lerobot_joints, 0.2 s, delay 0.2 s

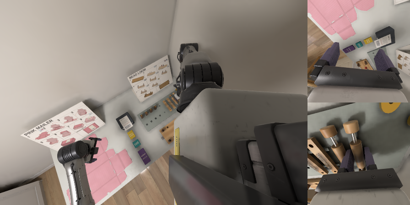R joints -14 64 -85 82 -27 -20 -16, -49 -484 32, 0 0 -100, -78 -63 0, 30. L joints 51 13 -69 87 51 -97 65, 497 4 328, 0 0 -100, 0 -100 0, 94. Torso joints 732. Base. Head -86 69. Camera 164 -56 975, 3 -36 -93, -100 -7 0
{"right_j1.pos": -13.8, "right_j2.pos": 63.6, "right_j3.pos": -84.5, "right_j4.pos": 82.0, "right_j5.pos": -27.3, "right_j6.pos": -20.0, "right_j7.pos": -15.6, "right_grip.pos": 32, "left_j1.pos": 50.8, "left_j2.pos": 12.6, "left_j3.pos": -68.9, "left_j4.pos": 86.8, "left_j5.pos": 51.0, "left_j6.pos": -96.6, "left_j7.pos": 64.5, "left_grip.pos": 100, "t1.pos": 731.7, "forward.pos": 0.0, "left.pos": 0.0, "turn_left.pos": 0.0, "pan.pos": -86.0, "tilt.pos": 68.8}

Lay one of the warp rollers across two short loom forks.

{"right_j1.pos": -13.9, "right_j2.pos": 63.2, "right_j3.pos": -84.3, "right_j4.pos": 81.3, "right_j5.pos": -27.3, "right_j6.pos": -19.7, "right_j7.pos": -15.2, "right_grip.pos": 0, "left_j1.pos": 50.8, "left_j2.pos": 12.6, "left_j3.pos": -68.9, "left_j4.pos": 86.8, "left_j5.pos": 51.0, "left_j6.pos": -96.6, "left_j7.pos": 64.5, "left_grip.pos": 100, "t1.pos": 731.7, "forward.pos": 0.0, "left.pos": 0.0, "turn_left.pos": 0.0, "pan.pos": -86.0, "tilt.pos": 68.8}
